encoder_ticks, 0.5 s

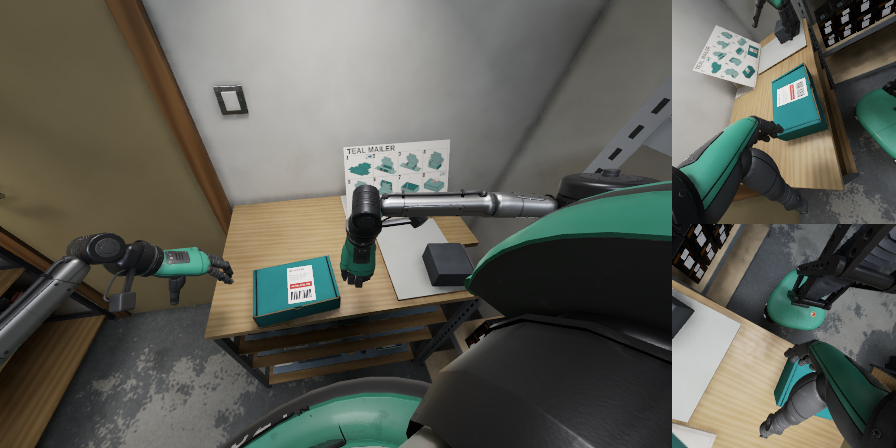R joints 44 69 -66 127 61 -83 -95, 352 -266 1018, 59 -31 -74, -65 36 -67, 96, tips 15 -12 123, 21 106 124, 4 106 126, -13 107 121, -27 101 104. L joints 43 38 -53 91 75 -71 -49, 462 107 998, 4 12 -99, -9 99 11, 96, tips 15 12 123, 21 -106 124, 4 -107 125, -13 -106 122, -28 -104 102. Torso joints 441. Base. Head -29 46. Camera 72 -39 1502, 61 -33 -72, -48 -88 0
2543,2832,1301,3495,2737,1105,971,96,15,-12,123,21,106,124,4,106,126,-13,107,121,-27,101,104,2540,2475,1449,3078,2905,1241,1486,96,15,12,123,21,-106,124,4,-107,125,-13,-106,122,-28,-104,102,441,0,0,2048,1723,2569

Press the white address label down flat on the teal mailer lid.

done
